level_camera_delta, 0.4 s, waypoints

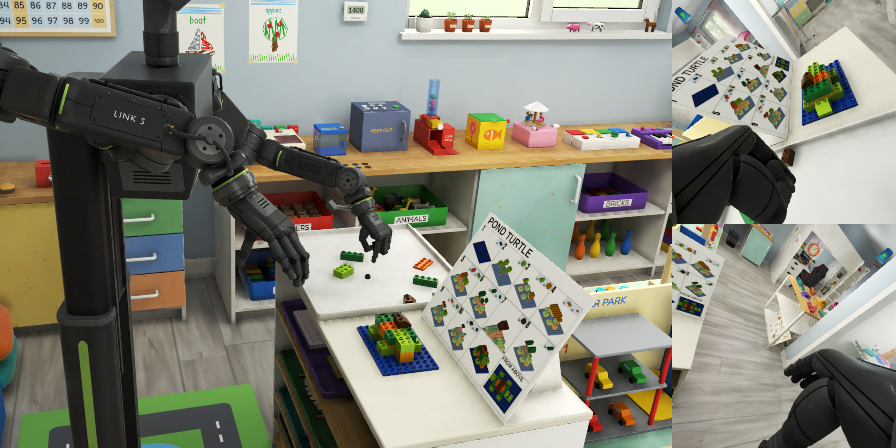R -69 489 954, -1 100 0, 94 1 -35, 81, tips 13 -10 103, 18 89 104, 3 90 105, -11 90 102, -24 88 86. L 133 807 1654, 1 100 0, -71 1 70, 0, tips 20 -39 68, 14 -43 105, 5 -37 63, -8 -33 57, -19 -32 51. Base. Camera 910, 2 40 92, 100 -5 0

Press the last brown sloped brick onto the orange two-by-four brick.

R500500500t500500500 L551514472482493482500t499501499i501503499m500500500r500500499l500500500 B500500500
